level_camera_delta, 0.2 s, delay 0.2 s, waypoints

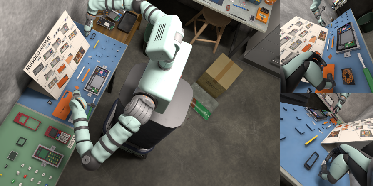R -82 1475 984, -1 100 1, -40 0 -92, 5, tips 14 26 90, 15 50 92, 5 37 58. L -106 1434 510, 1 100 0, 30 0 -95, 14, tips 14 -21 91, 14 -58 92, 5 -36 62. Base. Camera 2297, 16 92 37, 98 -17 0

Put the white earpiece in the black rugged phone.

R555483460502541505496t500502499i500497499m500500499 L501500500500500500499t500500500i500500500m500500499 B500500500
